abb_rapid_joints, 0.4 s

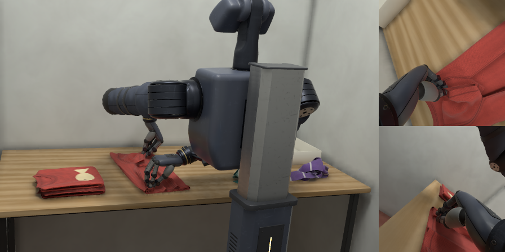R joints 47 21 -91 112 42 -23 5, 298 173 25, 1 50 -87, 1 87 50, 0, tips 14 37 125, 23 48 125, 4 49 126, -13 47 122, -28 49 109. L joints 77 13 -89 57 86 -77 -47, 608 88 32, 0 50 -87, 1 87 50, 0, tips 14 -40 125, 22 -50 126, 4 -51 126, -13 -47 122, -28 -49 109. Torso joints 649. Base. Camera -1074 692 610, 88 -41 -24, -41 -91 7
T_ROB_R: MoveAbsJ [47.0,21.2,-90.7,112.0,41.8,-23.1,5.1], vmax, fine, tool0;
T_ROB_R: g_MoveTo 0.0;
T_ROB_R: Set_thumb [14.1,37.2,125.3];
T_ROB_R: Set_index [22.8,48.3,125.0];
T_ROB_R: Set_middle [4.2,49.3,125.6];
T_ROB_R: Set_ring [-12.8,46.6,122.0];
T_ROB_R: Set_little [-27.8,48.9,109.2];
T_ROB_L: MoveAbsJ [77.5,13.0,-88.6,56.5,85.8,-77.2,-47.4], vmax, fine, tool0;
T_ROB_L: g_MoveTo 0.0;
T_ROB_L: Set_thumb [13.9,-39.8,125.0];
T_ROB_L: Set_index [22.3,-50.3,125.7];
T_ROB_L: Set_middle [3.7,-50.8,125.9];
T_ROB_L: Set_ring [-12.7,-47.0,121.6];
T_ROB_L: Set_little [-27.9,-49.3,109.4];
Set_torso [649.3];
Set_base [0.0,0.0,0.0];

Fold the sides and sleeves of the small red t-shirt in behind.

T_ROB_R: MoveAbsJ [47.1,21.4,-90.5,112.4,41.9,-23.4,5.2], vmax, fine, tool0;
T_ROB_R: g_MoveTo 24.9;
T_ROB_R: Set_thumb [14.8,23.9,125.0];
T_ROB_R: Set_index [22.4,68.2,126.7];
T_ROB_R: Set_middle [4.0,67.8,125.9];
T_ROB_R: Set_ring [-13.0,65.8,122.2];
T_ROB_R: Set_little [-28.1,72.7,109.4];
T_ROB_L: MoveAbsJ [77.7,13.0,-88.5,56.7,85.9,-77.5,-47.2], vmax, fine, tool0;
T_ROB_L: g_MoveTo 25.2;
T_ROB_L: Set_thumb [14.6,-23.9,124.5];
T_ROB_L: Set_index [20.6,-69.3,125.7];
T_ROB_L: Set_middle [4.1,-65.4,124.4];
T_ROB_L: Set_ring [-12.7,-69.8,121.8];
T_ROB_L: Set_little [-28.1,-70.7,109.6];
Set_base [0.1,0.0,0.0];
